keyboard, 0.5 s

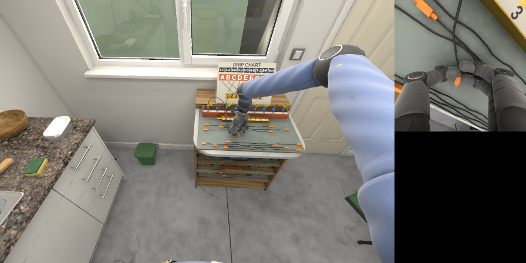R 269 856 783, 0 100 0, 85 0 53, 0, tips 0 -12 158, 15 7 158, -15 12 160. Base. Camera 1712, 0 73 68, 100 0 0

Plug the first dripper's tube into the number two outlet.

> z20 thumb 0 -11 3 index 0 10 2 middle 0 9 2
